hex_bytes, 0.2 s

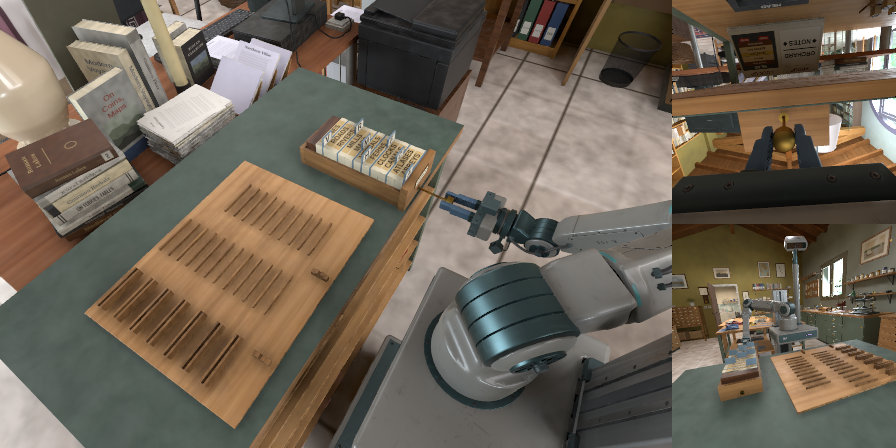R 261 681 560, -84 7 54, -55 -1 -84, 25. Base. Camera 697, -1 81 59, 100 2 0

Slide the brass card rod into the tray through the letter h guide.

7E380D93080274C7F8CC7800800800
